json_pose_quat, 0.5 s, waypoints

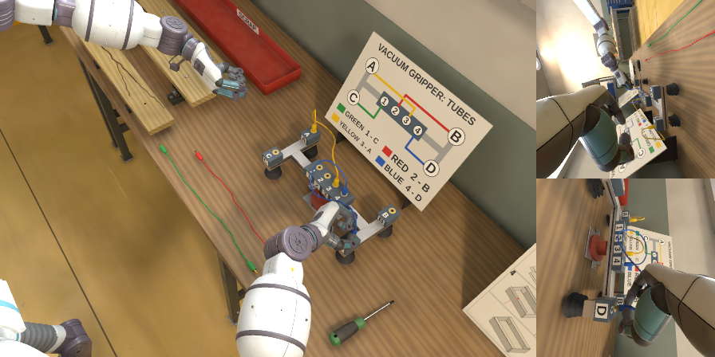R 838 -288 129, 64 -50 -59, 67 73 11, 0, tips 23 44 133, 27 71 136, 9 56 79. L 846 220 233, 80 -42 -42, 42 90 -11, 9, tips 24 -37 133, 26 -79 135, 9 -55 93. Camera 321 -635 1229, 32 46 -83, 82 -57 0
{"right": {"position": [0.838, -0.288, 0.129], "rotation": [0.438, 0.346, 0.821, -0.118], "gripper": 0.000, "thumb": [0.023, 0.044, 0.133], "index": [0.027, 0.071, 0.136], "middle": [0.009, 0.056, 0.079]}, "left": {"position": [0.846, 0.220, 0.233], "rotation": [0.516, 0.153, 0.828, -0.160], "gripper": 0.009, "thumb": [0.024, -0.037, 0.133], "index": [0.026, -0.079, 0.135], "middle": [0.009, -0.055, 0.093]}}

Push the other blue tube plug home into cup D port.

{"right": {"position": [0.837, -0.288, 0.110], "rotation": [0.438, 0.346, 0.821, -0.119], "thumb": [0.026, 0.061, 0.124], "index": [0.030, 0.056, 0.127], "middle": [0.009, 0.056, 0.078]}, "left": {"position": [0.847, 0.220, 0.233], "thumb": [0.023, -0.037, 0.133], "middle": [0.009, -0.055, 0.092]}}
